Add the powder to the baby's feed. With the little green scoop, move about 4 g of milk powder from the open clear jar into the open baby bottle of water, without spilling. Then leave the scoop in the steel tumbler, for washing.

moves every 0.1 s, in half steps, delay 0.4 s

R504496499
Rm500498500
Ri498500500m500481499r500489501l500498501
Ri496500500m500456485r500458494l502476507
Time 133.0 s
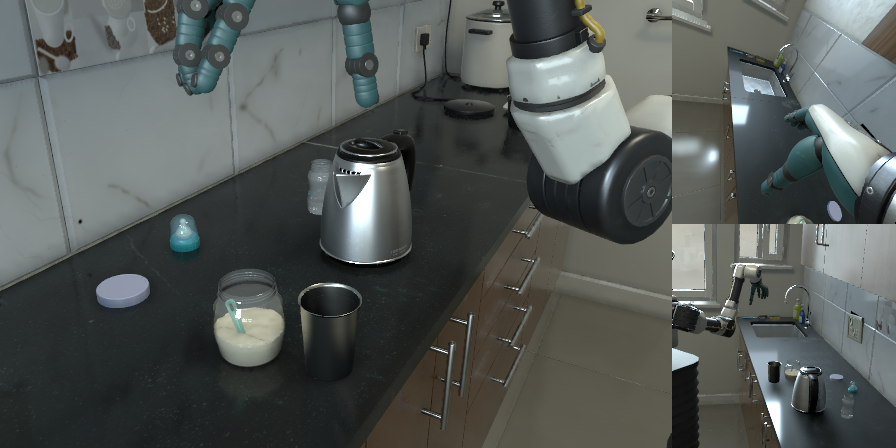C525 R494523352493597475412482456096t515488623i521606624m504606625r487607622l472604602e560547375

Ri495500500m502445462r502437467l506446496
Rm502459456r503449447l507439468
Ri498500500m502482469r502476456l505461455
Rl501489465
Rm500499494r500500496l500501484
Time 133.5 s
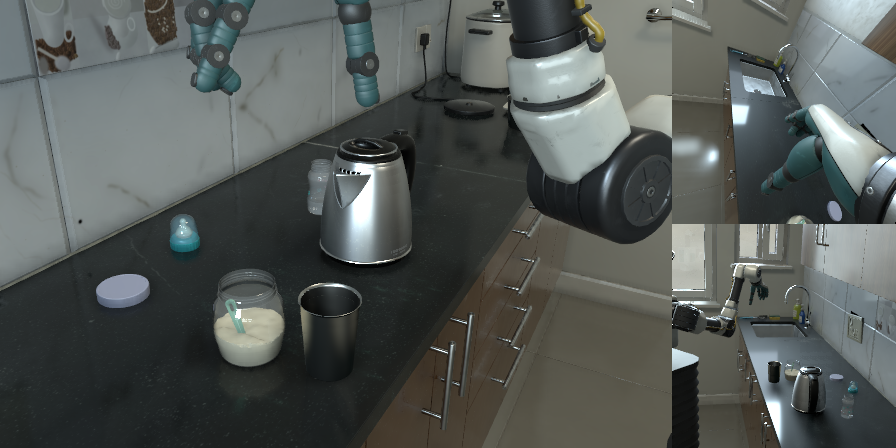C525 R494523352493597475412482456086t515488623i518605624m504573618r487577620l473589608e560547375

Rt500501500i500499500m500500495r500501496
R498500499498504501500t500512501i500489501r500501496l501500497
R489502499497508503500t500514501i500488501
R478506502493516504500t500515501i500485501
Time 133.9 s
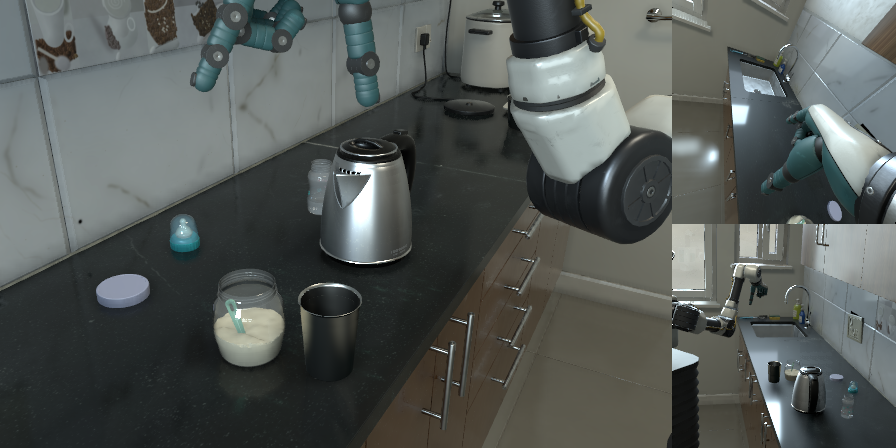C525 R494522352493597475412482456071t515488623i516605624m506544579r490539570l478539564e560547375

R464510506487524506500t500513500i500486500
R455514509484530509500t500513500i500487500
R449516512484534511500t500513500i500488500
R448516515483536513500t500512500i500488500
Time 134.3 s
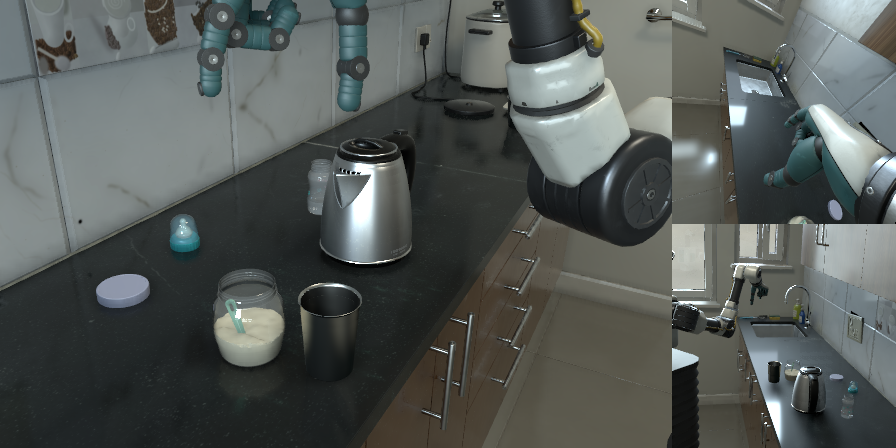C525 R493523352491596474411481459054t515500624i516594625m506544574r490540566l479539560e560548375

R449516519483534515500t500510500i500488500
R452514522485534519500t500509500i500488500
R453512526485534521500t500509500i500489500
R455512525485532521500t500510500i500495500
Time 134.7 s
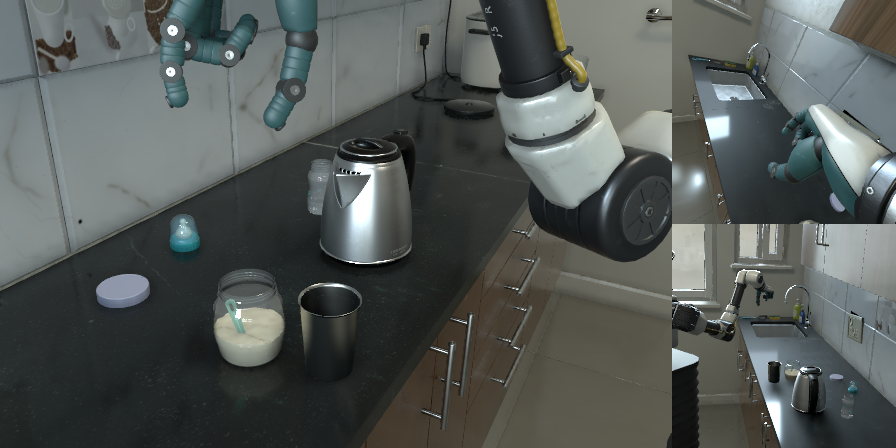C525 R482526354479592467406472481030t515515624i516577625m506544574r490540566l479539560e561552376

R458512527486530525500t500500499
R462510527487528527500t501510497i502488496m500500499r500500498l500500498
R466510526488526530500t500503500i500498500m500500501r500501500l500500499
R472504525488524532500t501510498i501491497m500500499r500500499l500500499
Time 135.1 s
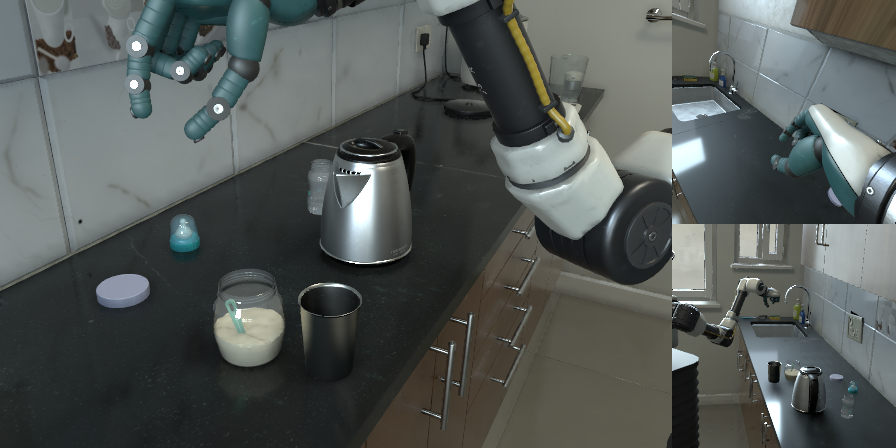C525 R471529359460584464409460508011t515527625i516563626m506544574r490540566l479539560e564558377

R477504521489520536500t501519493i502484493m500500497r500500497l500501498
R485504513492514538500t499497501i499503501m501500500r500500501l500500501
R493506504494508539500t500502500i500500501m500500499r500501500l501500500
R500506494497502540500t500496502i499505502m500500497r500501498l501500498
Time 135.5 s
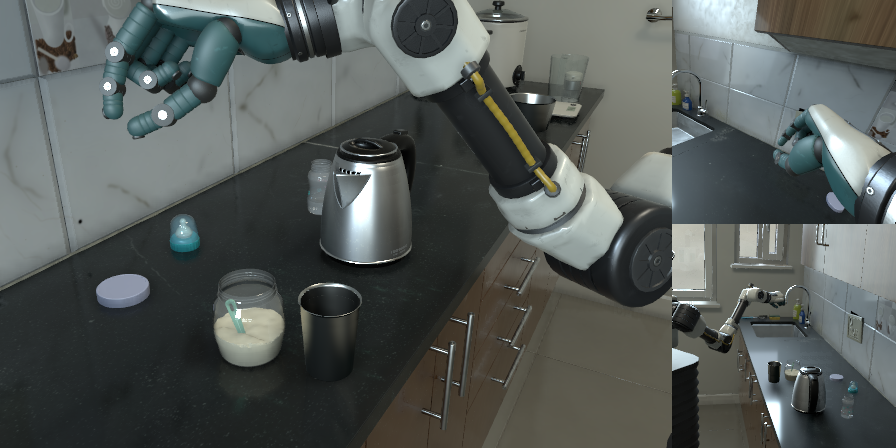C525 R462531365439572466421446528001t516534623i517557624m506544574r490540566l479539559e568565379

R508508483499496540500t500495502i499506502m500500501r500500501l500500501
R513508480500492531500m500500502
R514506482502492520500m500500502r500500502l500500502
R509502489501494510500m500500501
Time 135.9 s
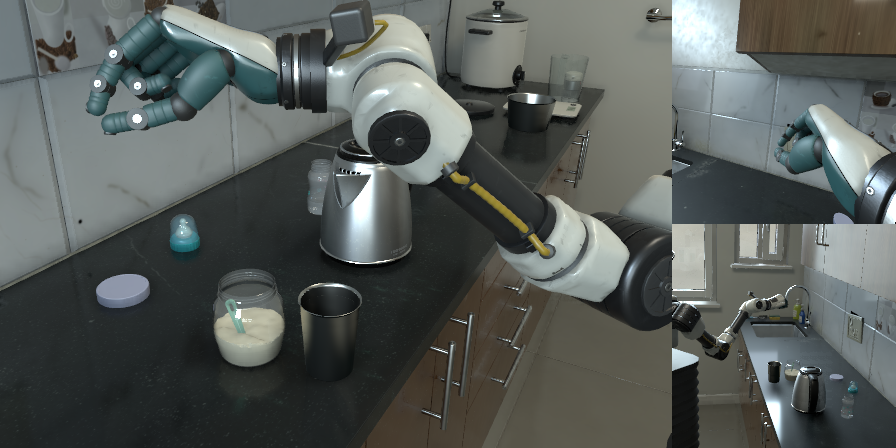C525 R458532367420551469440429538000t515538623i517554624m506544573r490540565l479539559e573573381

hold
R503498497
hold
hold
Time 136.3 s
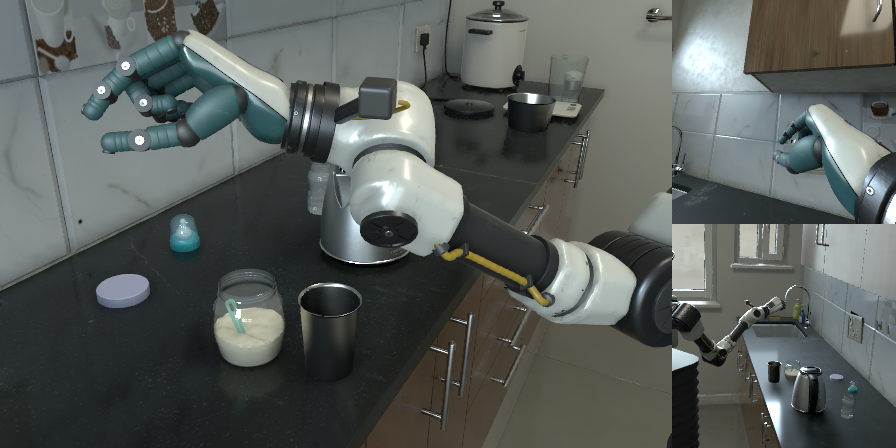C525 R459533364413536466453419535004t515533625i516560626m506544573r490540566l479539559e578579383

hold
hold
R504494499
R506492498
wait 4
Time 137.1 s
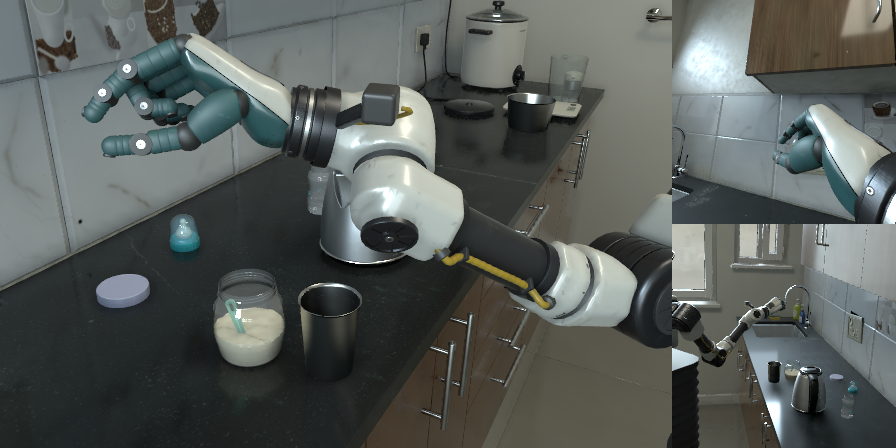C525 R460534363413535465453419534004t515533625i516560626m507544574r490540566l479539559e578579383

R502492499501500504500
R501488502506500507500
R499482504513500511500
R496476507519500515500
R494470508527500522500
R494468510532498526500
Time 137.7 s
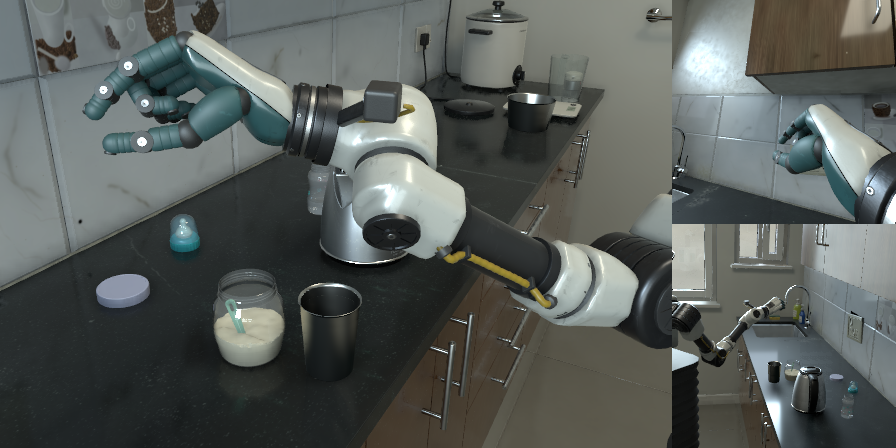C525 R460533363413535465454418534004t515533625i516560626m507544574r490540566l479539559e578579383

R496466507539498528500
R496466507544496531500
R497468503549494532500
R496476501555492532500
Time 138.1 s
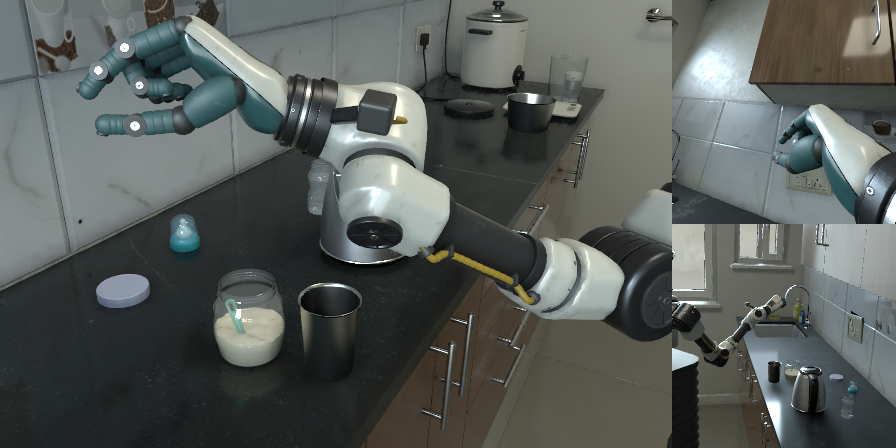C525 R458529365410530469462410524004t515533625i516560626m507544574r490540566l479539559e576579387

R498486499561490531500
R499498498564488530500
R500512500566484529500
R499528504569482524500
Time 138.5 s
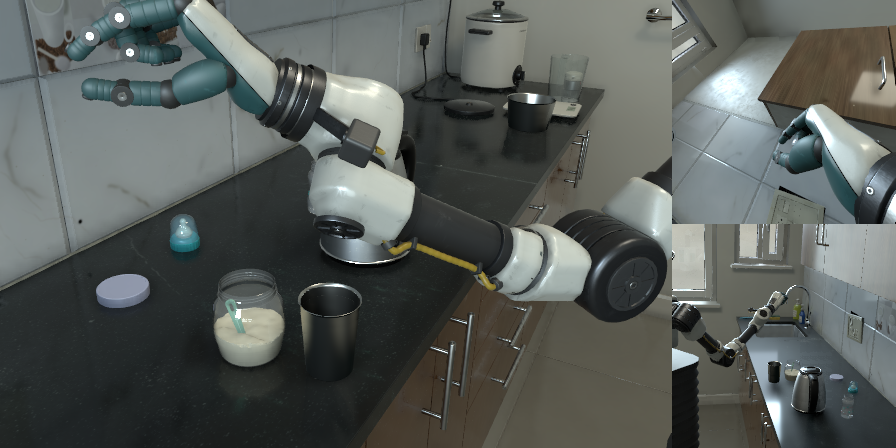C525 R456523367405519475482402494004t515533625i516560626m507544574r490540566l479539559e572578394

R499540513570482520500
R500554523570480513500
R501566533571480509500
R504572545568480504500
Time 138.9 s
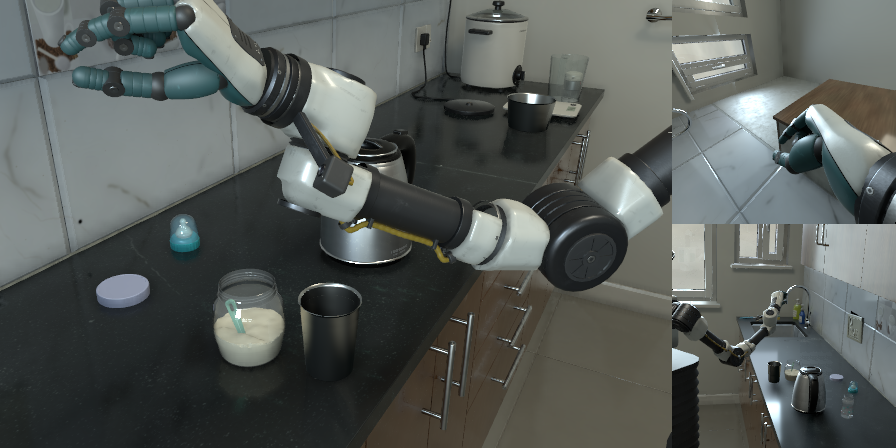C525 R455523367404510474503413452004t515533625i516560626m507544574r490540566l479539559e567575406

R507576556564480499500
R510576566560480493500
R514572573555482489500
R519566576548484486500
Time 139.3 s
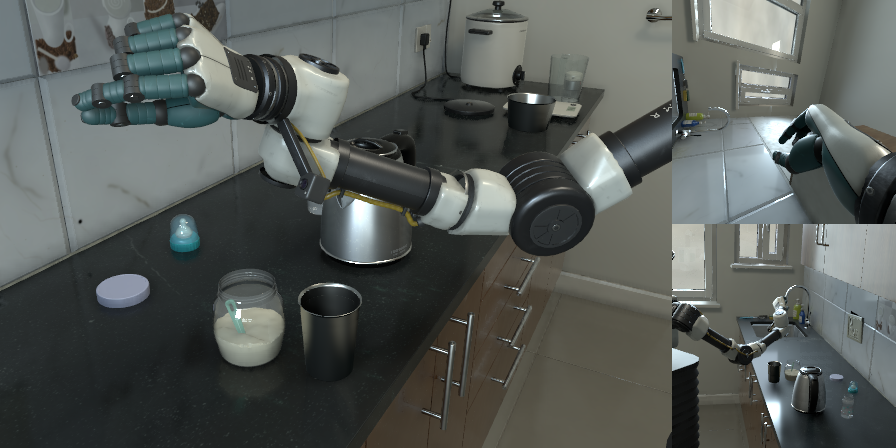C525 R455534371406514468520446418004t515533625i516560626m507544574r490540566l479539559e563570418

R521560575544484486500
R523550573539486485500
R523540566533490484500
R523532558525492487500
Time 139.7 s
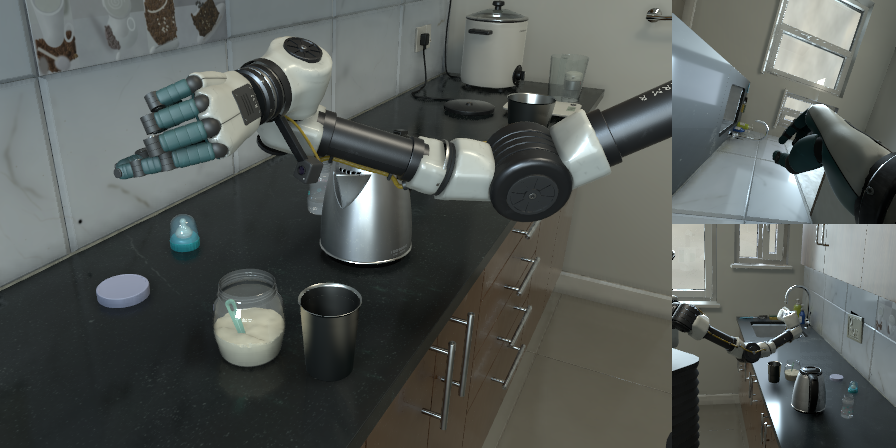C525 R456550384411531466531483406004t515533625i516560626m507544574r490540566l479539559e561564430

R519524546520494488500
R516514533514496490500
R510506520
R506500507503498497500
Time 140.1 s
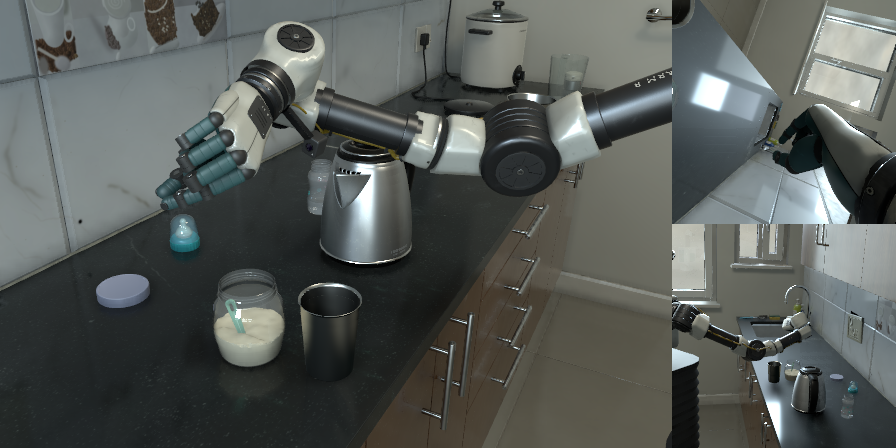C525 R460562399419549469539505408004t515533625i516560626m507544574r490540566l479539559e561560438

R504498499
hold
hold
hold
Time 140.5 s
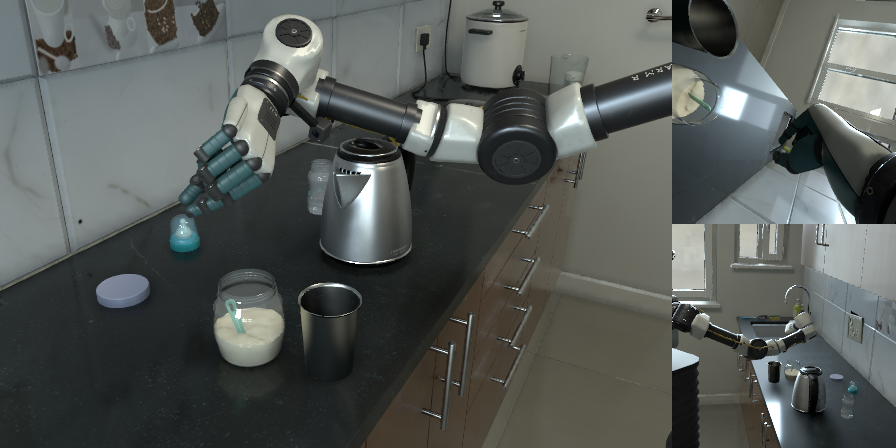C525 R463567407423557472542512410004t515533625i516560626m507544574r490540566l479539559e561558442

R511506501501500498500
R519516507502498491500
R529532515504494484500
R537540521507492479500
R547550526508490475500
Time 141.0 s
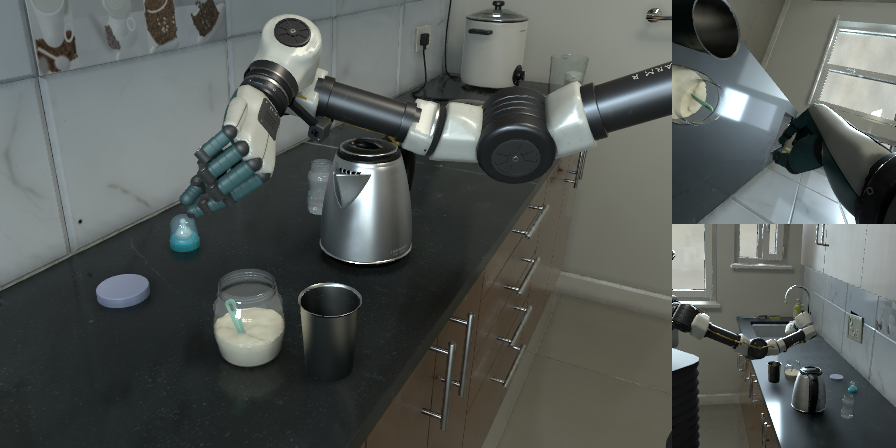C525 R463567407424558471543512410004t515533625i516560626m507544574r490540566l479539559e560557441

R550550530507490473500
R549544528505490474500
R543534521504492478500
R532522516503494482500
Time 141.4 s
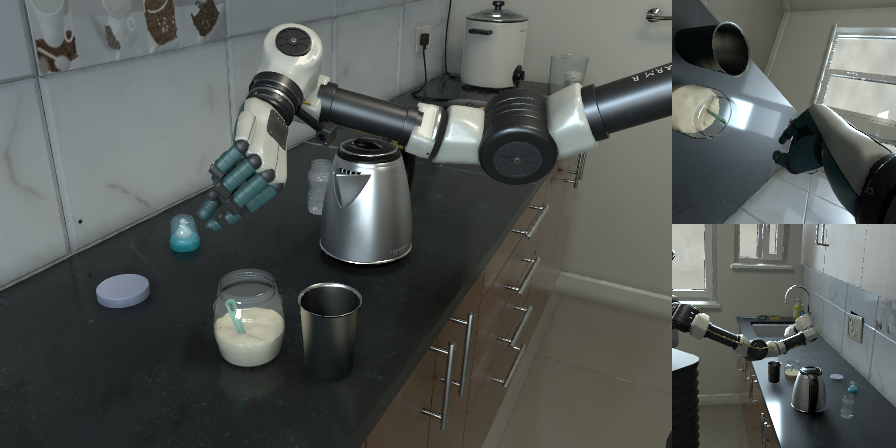C525 R468574410430565470547510412004t515533625i516560626m507544574r490540566l479539559e562558443

R521514509503496489500
R511502503
hold
hold
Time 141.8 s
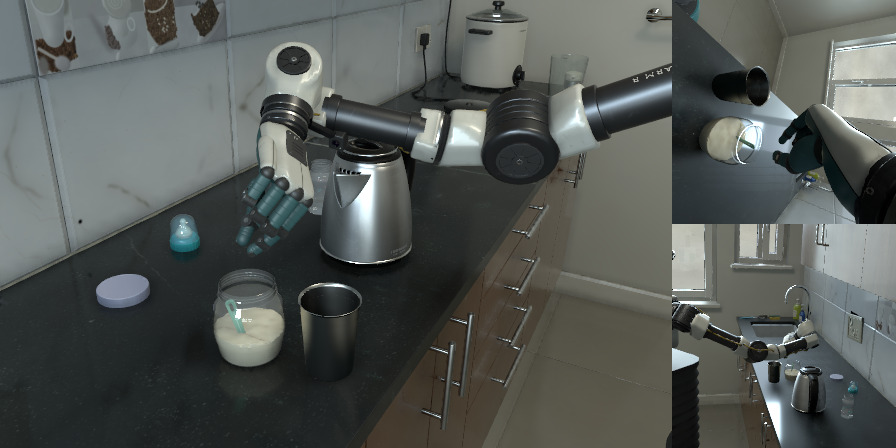C525 R478584415445577469554505416004t515533625i516560626m507544574r490540566l479539559e563559446

hold
hold
R496508495
R489522491499500502500
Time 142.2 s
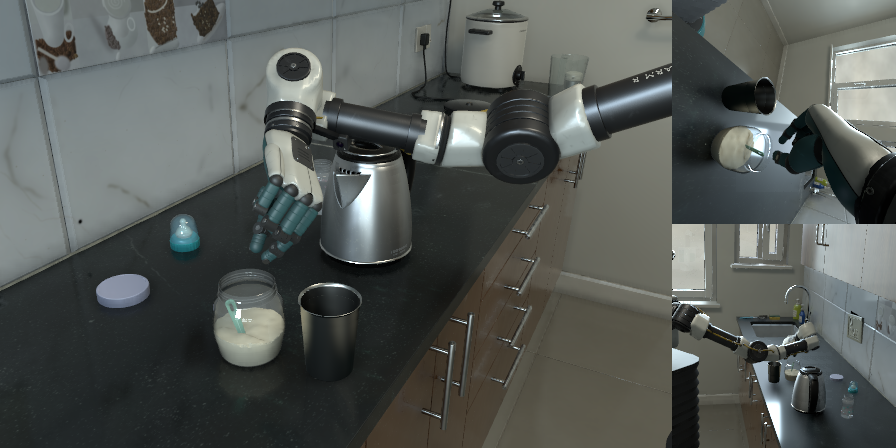C525 R481586417449580469555503417004t515533625i516560626m507544574r490540566l479539559e564559446

R484532486
R483536484499498504500
R483532484
R486528487
R489520491
R491516490
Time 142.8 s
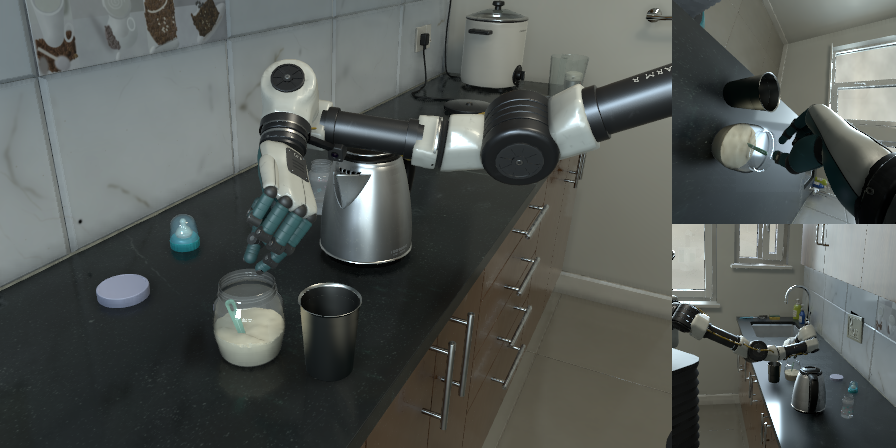C525 R478590415449580468555503417004t515533625i516560626m507544574r490540566l479539559e562559444

R492512492
R493510491
R496508493
R498508492
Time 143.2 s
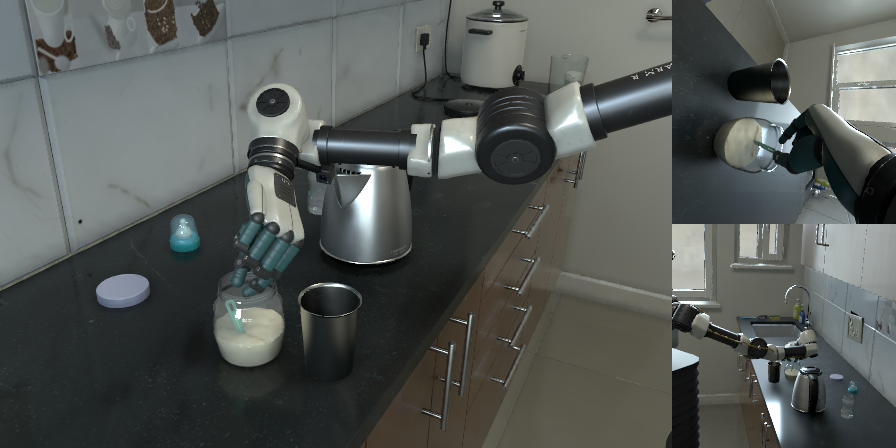C525 R475597413448579467556503417004t515533625i516560626m507544574r490540566l479539559e559557440

R498510494t500499500i500502500
R498510494i500504500
Ri499505500
Rt501496500i499507501
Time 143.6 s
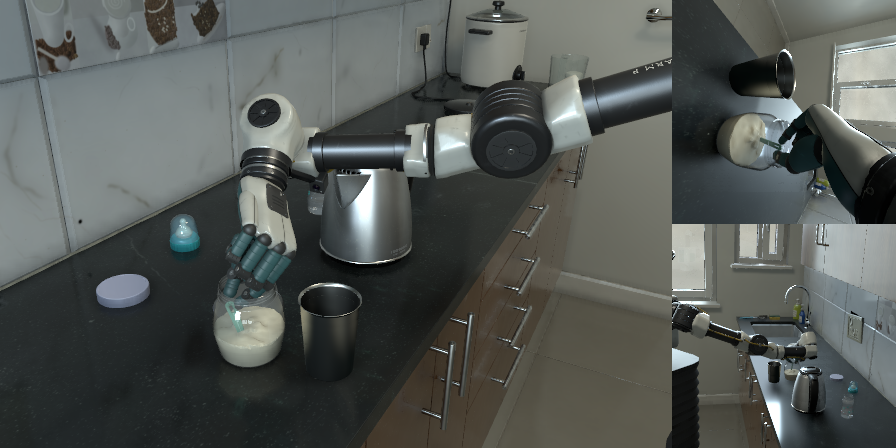C525 R472600412448579468556503417003t515533625i516559625m507544574r490540566l479539559e557554437

Rt501494501
Rt501493501i499509502
Rt501492502
Rt501500502i500501502
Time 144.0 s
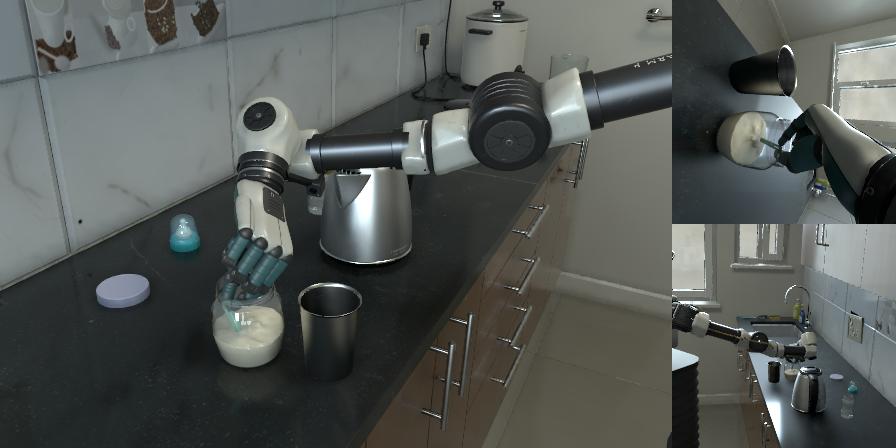C525 R472600411448579467556503417000t514537624i516556624m507544574r490540566l479539559e556551436

Rt501501501i500500501
R503506497t501503501i500497501
Rt500505500i500495500
Ri501495500
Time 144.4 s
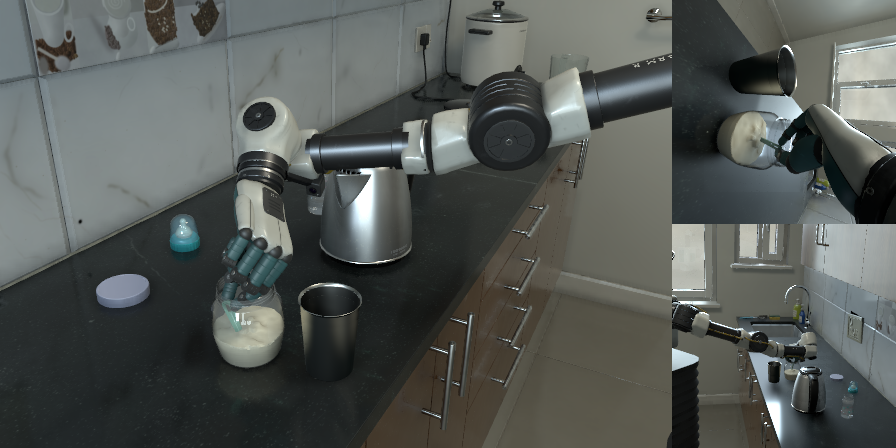C525 R472600411448579467556503417000t514537623i516557624m507544574r490540566l479539559e556551436

Rt500503498i501496498
Rt501509496i502490496m500500498r500500498l500500499
Rt502516493i503485493m500500497r500500497l501500497
Rt502517493i503484493m500500497
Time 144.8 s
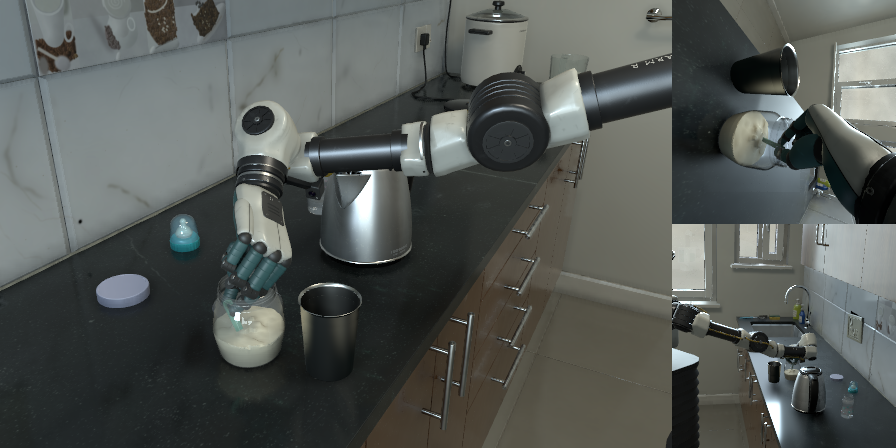C525 R471602411448579468556503417000t515539625i516556626m507544574r490540566l479539559e555551436

Rm500500497r500500497l501501497
Rm500500497r500500497
Rm500500497l500500498
Rt501515494m500500497r500500497l500500498
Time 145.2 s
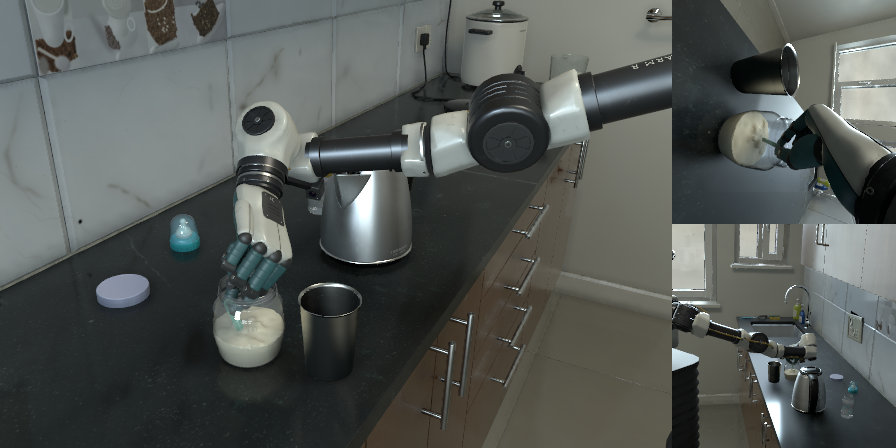C525 R471602411448579468556503417000t516541624i517554625m507544572r490540564l479539558e556552436

hold
Rm500500497r500501497l500501498
R507492502
R508488506m500500497l500501498
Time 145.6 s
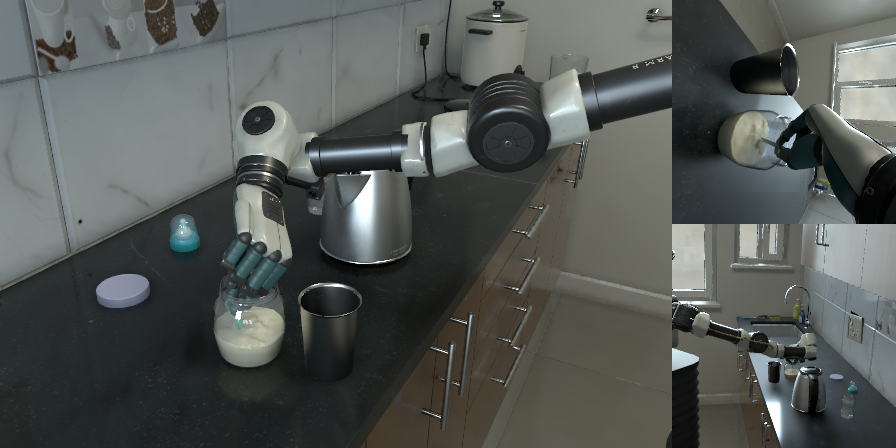C525 R471602411448579468556503417000t516541624i519553625m507544569r490540561l479540555e556552436

R509484510501502502500m500501498r500501498
R509484510501502504500
R508482508502502506500
R506482507502502506500r499501499
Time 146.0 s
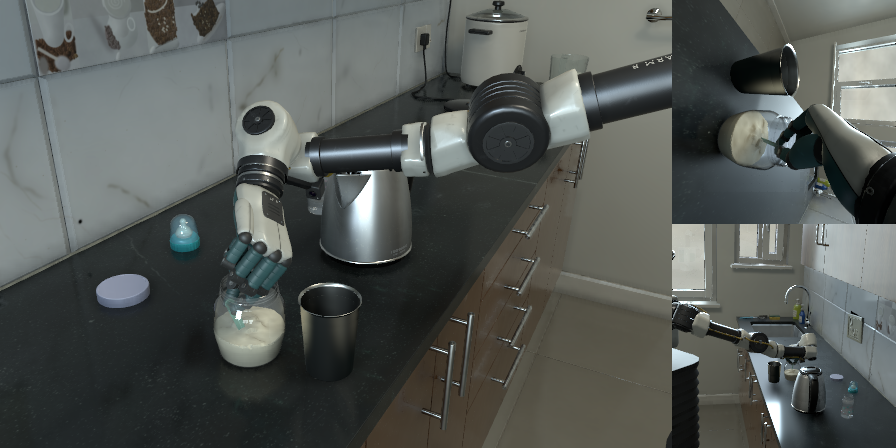C525 R472601411448579468556503417000t516541624i519553625m507544565r490541558l479541553e556552436

R506484507500506506500
R505486505497510505500
R505490503492514502500t502516494r500501500
R504492501489516499500
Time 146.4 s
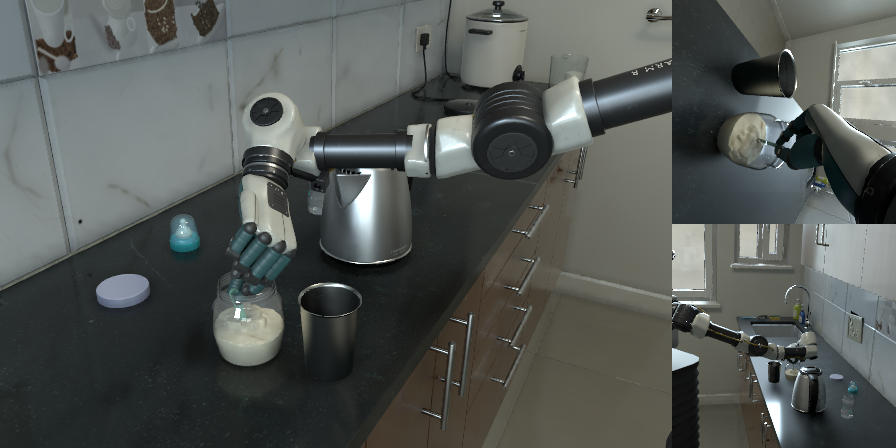C525 R472599413446578469555505417000t516541624i519553625m507545563r490542556l478541551e558555439

R504494501489516497500
R504494499491516496500
R502496499491516496500t503515494
R502496499491516496500
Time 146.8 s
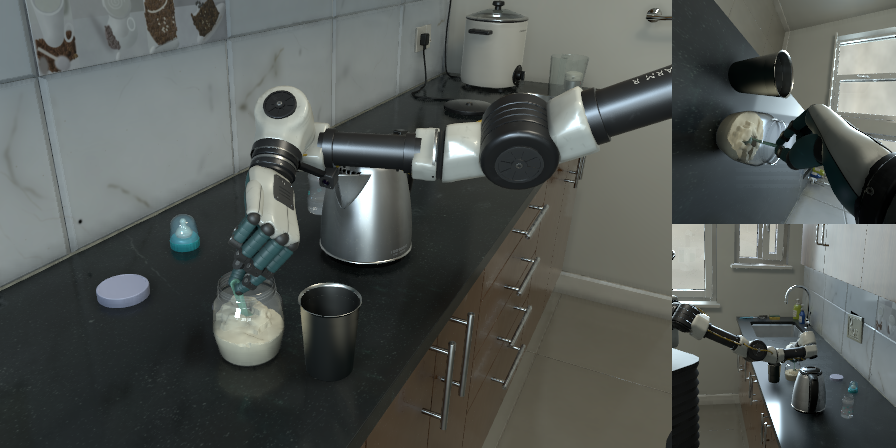C525 R473597415442576471550504413000t516541624i519553625m507545563r490543556l478541551e562560442

R504496499491514496500
R504496499489516497500
R504496499489516499500t504515494
R504496499491516498500
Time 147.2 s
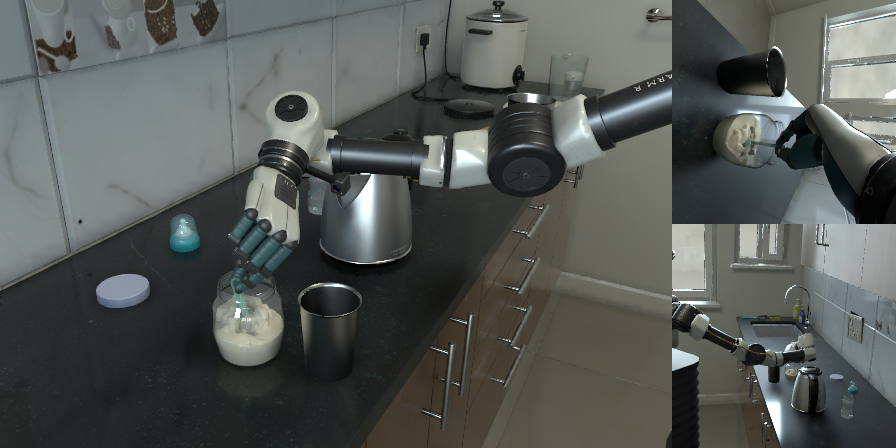C525 R473596415441575472539497408000t516542624i519553625m507545563r490543556l478541551e565563444

R503496497491516496500
R501496498491516496500
R502496499491516496500
R504494499489516499500t505515494
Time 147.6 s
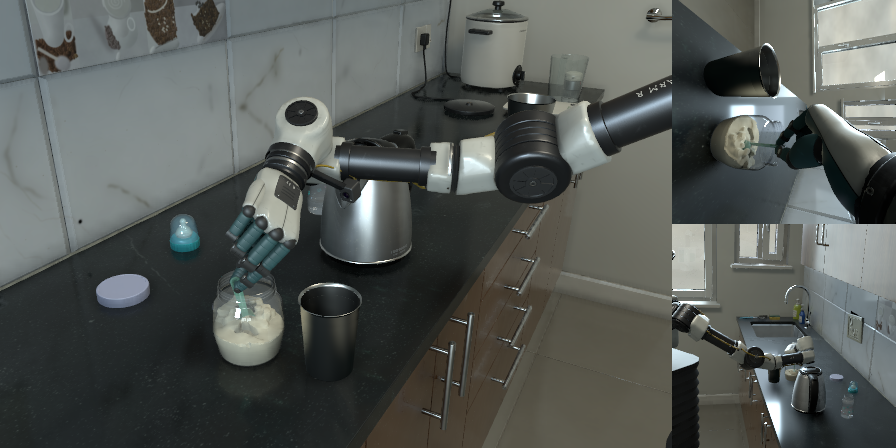C525 R473596415439575473529489405000t516542624i519553625m507545563r490543556l478541551e568566446

R504496499489516499500
R504496499489516499500
R502494501492518500500
R502494501492518500500
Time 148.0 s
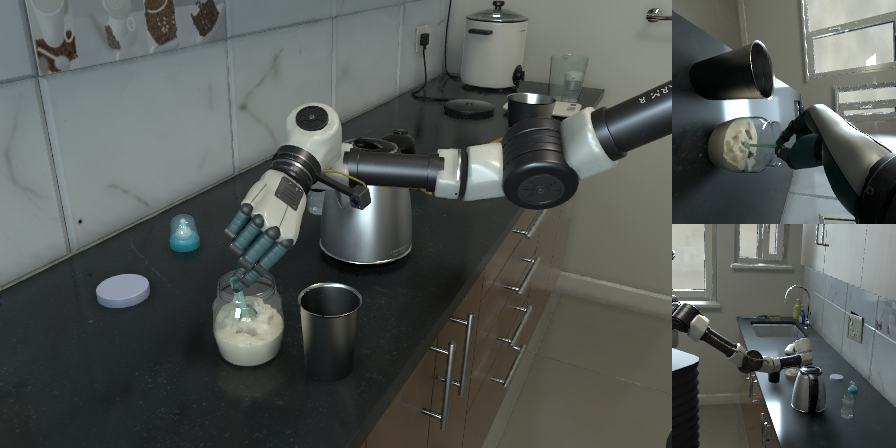C525 R472596415438575475518482403000t516542624i519553625m507545563r490543556l478541551e571569447

R502492501490518501500
R504494501487518499500
R505494503487518499500t506516494
R503492503486518502500
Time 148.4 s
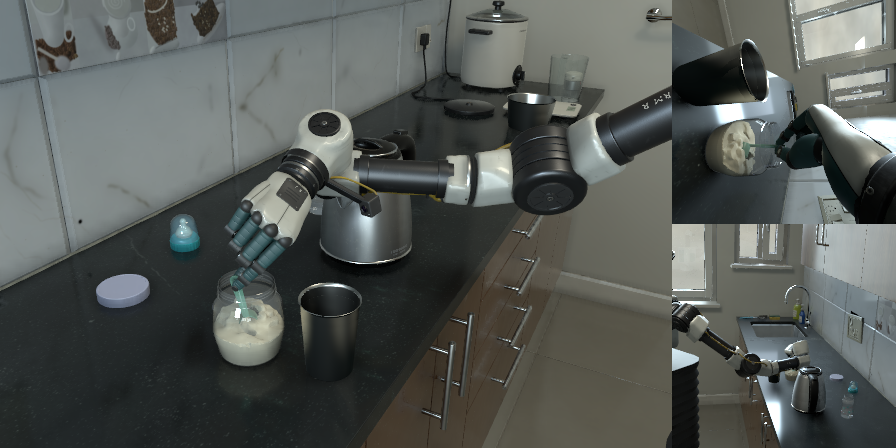C525 R473596416436574477506475403000t516542624i519553625m507545563r490543556l478541551e575572449

R504492505486520502500
R505494505486520502500
R506492507484520502500
R506492507484518502500
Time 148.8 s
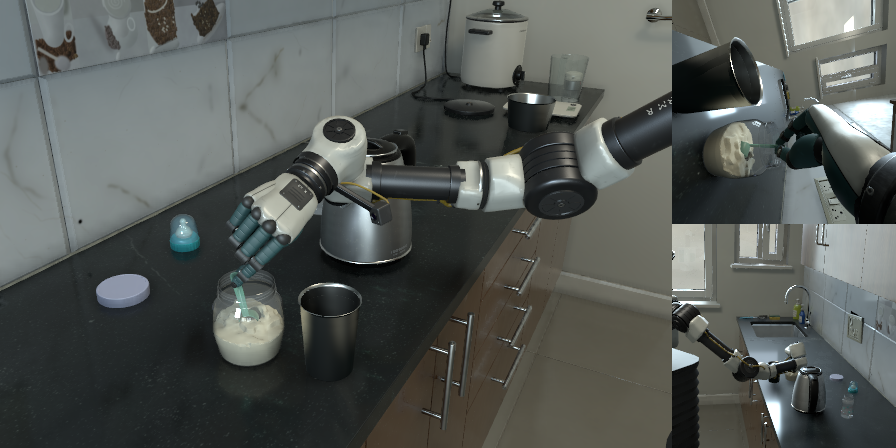C525 R473596416434572480494468406000t516542624i519553625m507545563r490543556l478541551e580575451

R507492509484518502500
R508492508482518503500
R509492510482518503500
R509492510482516503500
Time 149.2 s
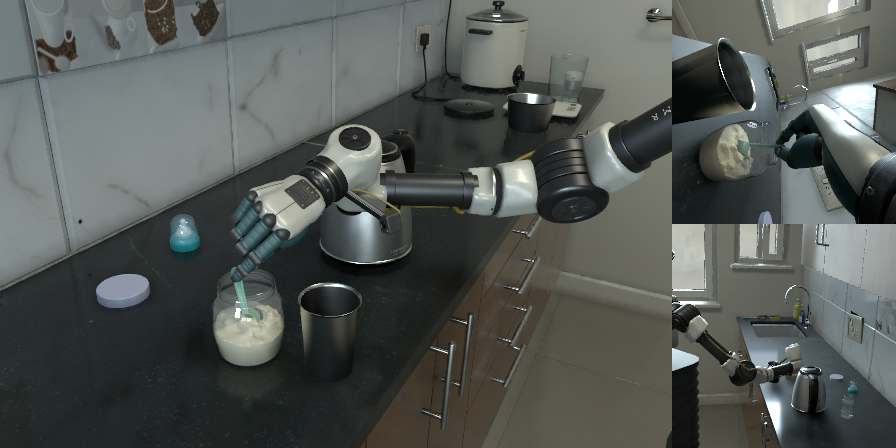C525 R473595418431569481482458411000t517542624i519553625m507545563r490543556l478541551e585578454

R507490510481516505500t507515493
R509492510480516504500
R511488509481516505500
R511484511481514505500
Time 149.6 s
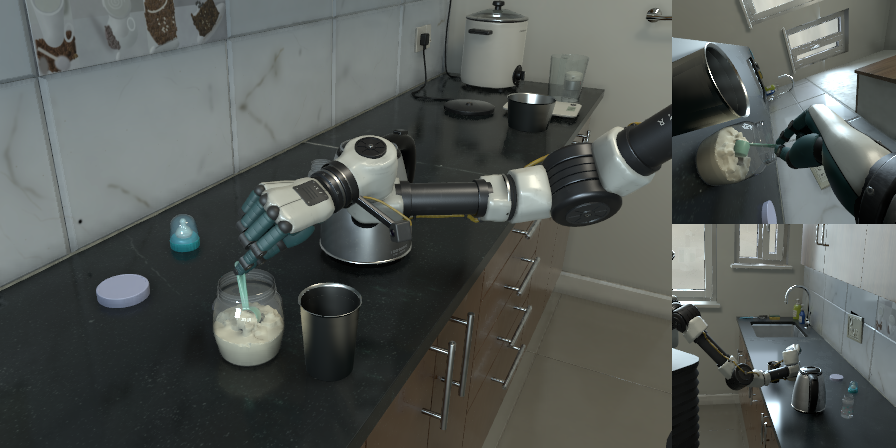C525 R474594420427566482472447420000t517542624i519553625m507545563r490543556l478541551e591580456

R516482512481512507500
R518478514483510507500
R518474512488508508500
R517468510491504511500
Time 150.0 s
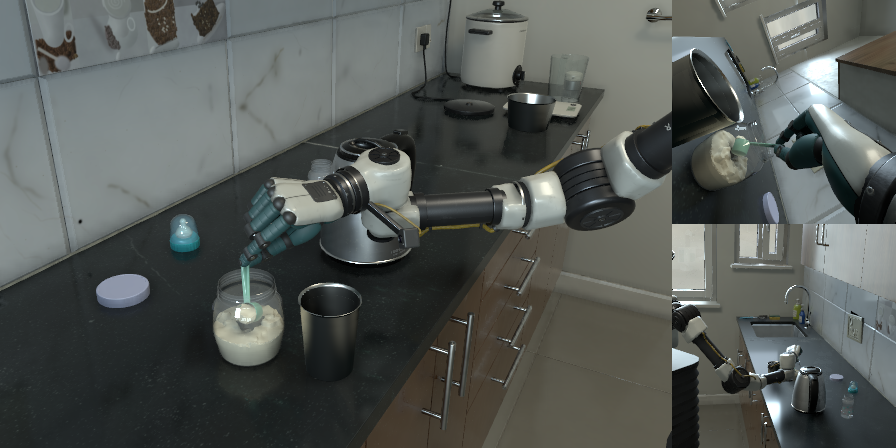C525 R475592422424562481465436431000t518542623i519553625m507545563r490543556l478541551e596582457

R516466506494500514500
R514468506497498513500
R512470505499498513500
R509476504501498510500
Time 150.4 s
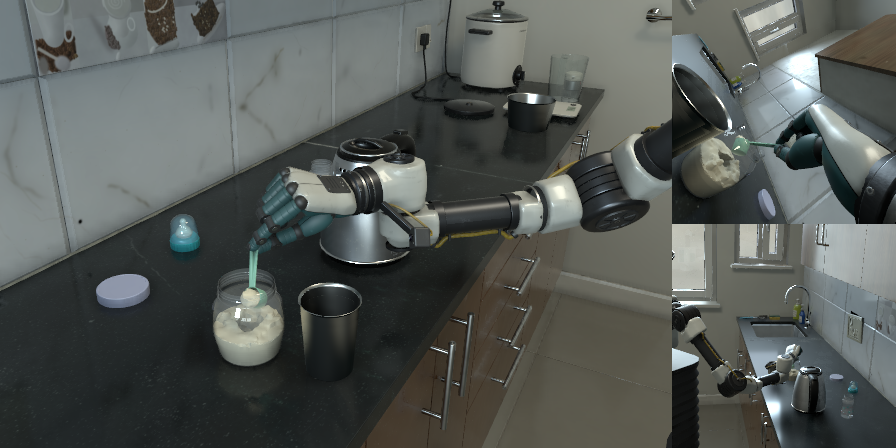C525 R478588425420556480464427442000t518542623i519553625m507545563r490543556l478541551e601583459

hold
R502492499
hold
hold
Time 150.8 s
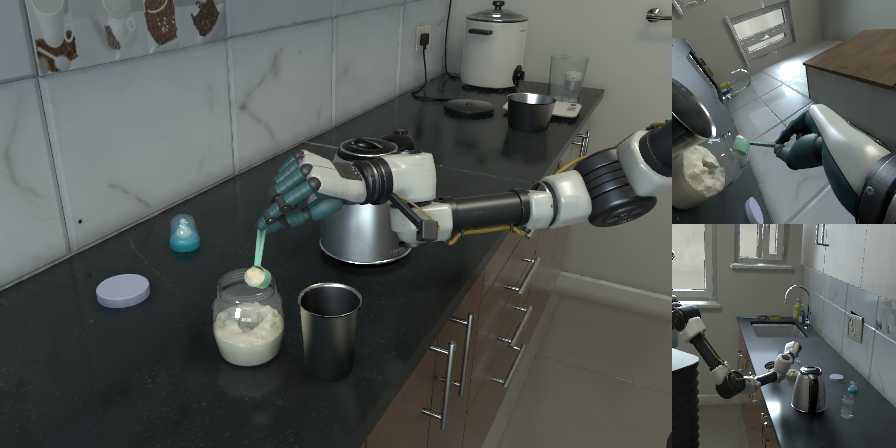C525 R481582427415548478471423444000t518542623i519553625m507545563r490543556l478541551e605583462

R501498498
hold
hold
hold
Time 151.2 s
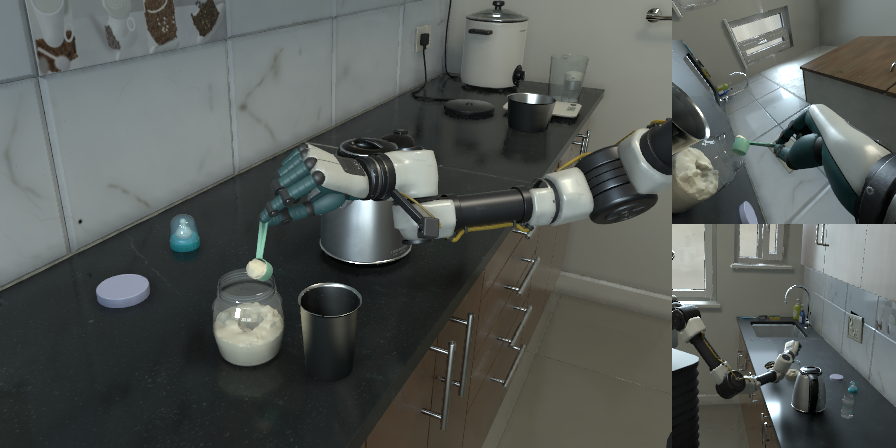C525 R481580427414546478473422443000t518542623i519553625m507545563r490543556l478541551e605582463

hold
hold
R499496498
hold
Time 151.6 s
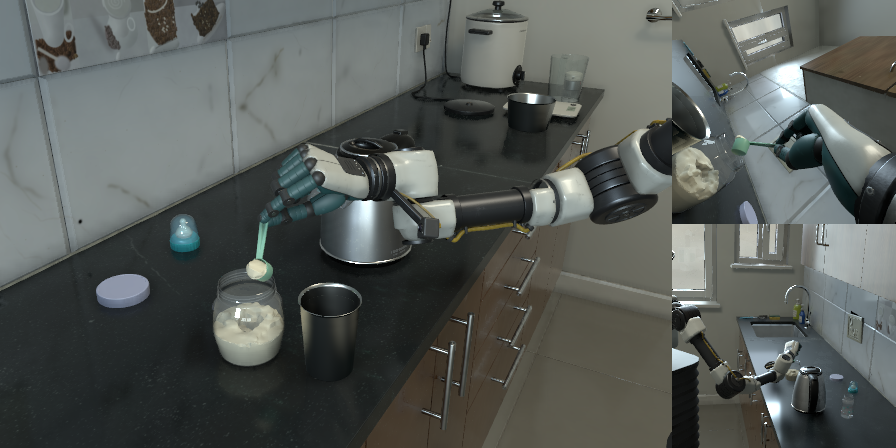C525 R481580427414546478473422444000t518542623i519553625m507545563r490543556l478541551e605582463

hold
R501494498
R503484495498498499500
R502472493496496495500
R504454493493494490500
R504442493488492487500
R506436498483490484500
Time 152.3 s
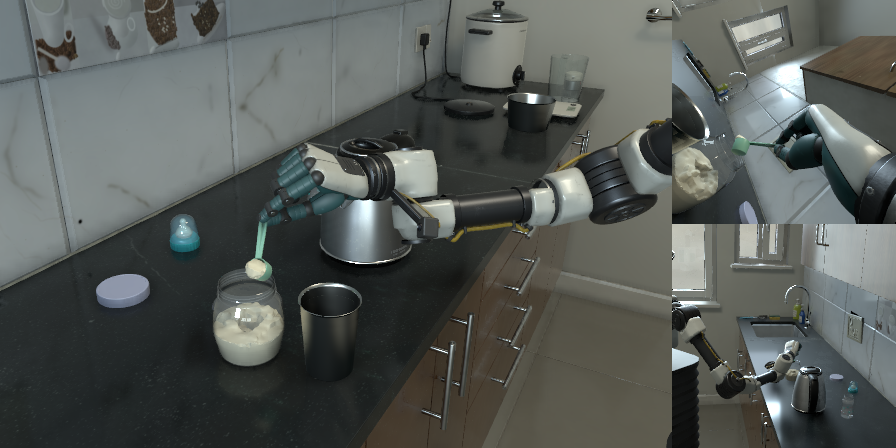C525 R481580427414546478473422444000t518542623i519553625m507545563r490543556l478541551e605582463

R504440505478492481500
R502444514475492478500
R500454523475492478500
R500460535475492478500
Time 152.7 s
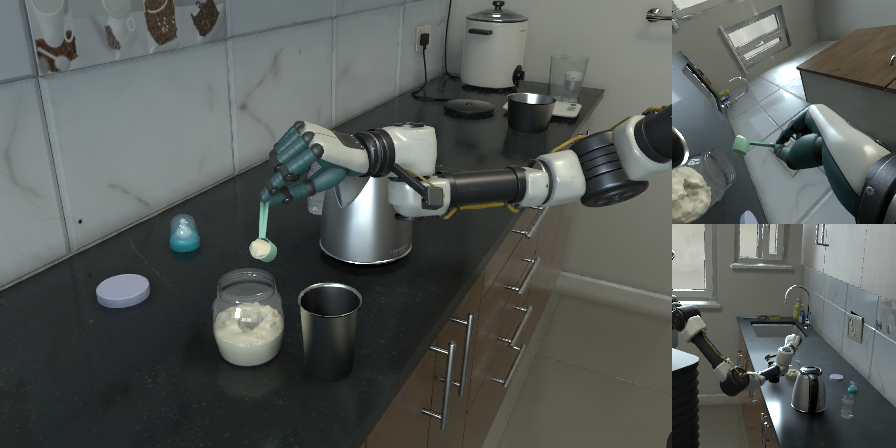C525 R482572426419551470469421447000t518542623i519553625m507545563r490543556l478541551e603577467

R498466544475494478500
R498470559478494479500
R498474573480494481500
R501482583483496484500
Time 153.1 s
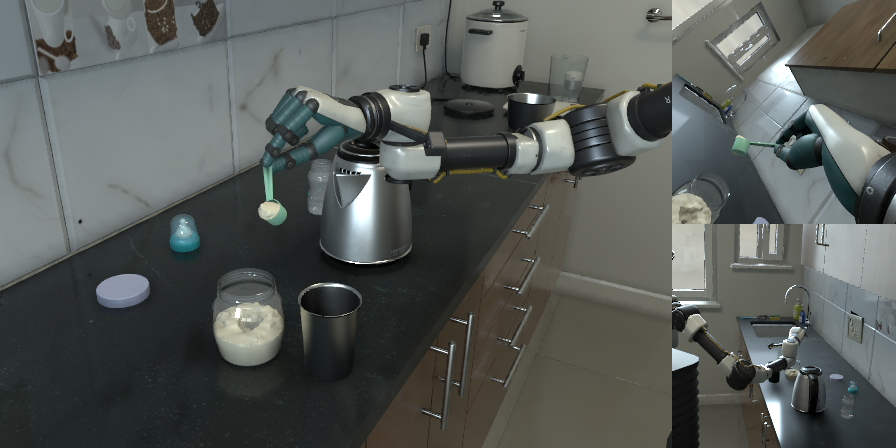C525 R482562430429556457460418459000t518542623i519553625m507545563r490543556l478541551e601569474

R503488584486498487500
R505494584492500492500
R507496583495502495500
R509502583498506499500
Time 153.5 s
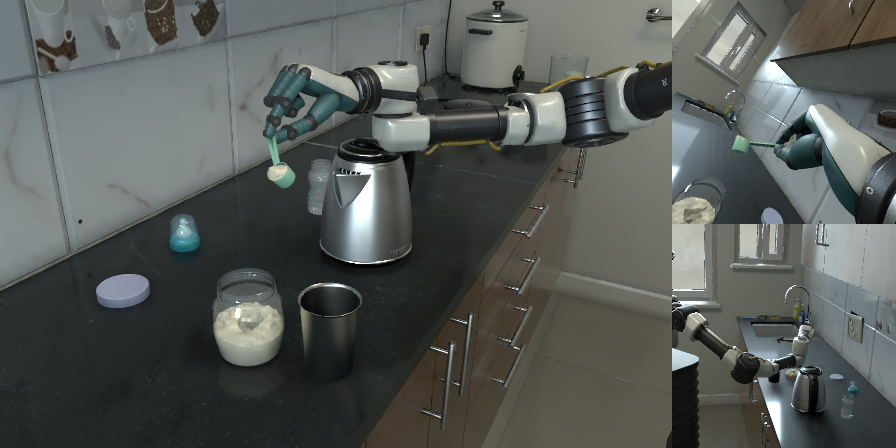C525 R482557442440558445450419470000t518542623i519553625m507545563r490543556l478541551e599559480

R511504582500508500500
R513508582504508501500
R512508580505508503500
R514510579505510503500
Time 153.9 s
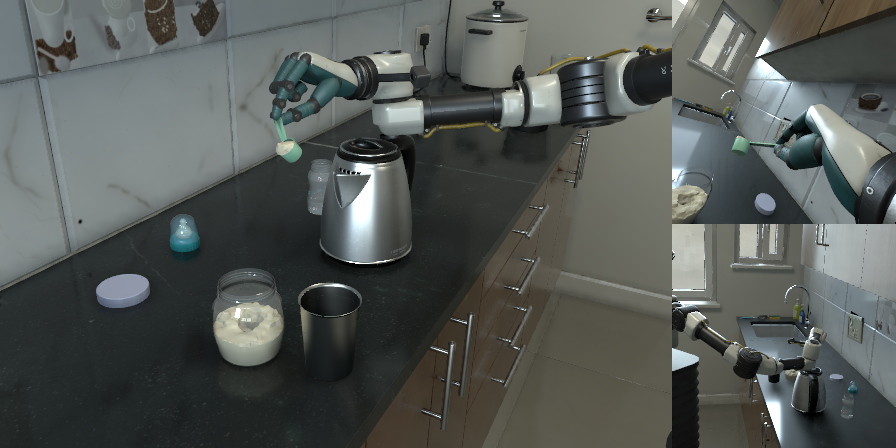C525 R483556460442557442445420475000t518542623i519553625m507545563r490543556l478541551e599553483

R518512578505512503500
R520514578505514505500
R522516577505514505500
R523518575504516505500
